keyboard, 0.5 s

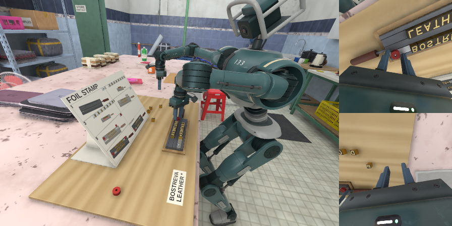R -50 361 1034, 0 100 0, -7 0 100, 32. L 72 427 740, -1 100 0, -72 0 -69, 31. Base. Camera 480, 3 48 88, 100 -6 0

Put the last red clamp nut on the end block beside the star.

L> a26 r37 s53 q17 z7
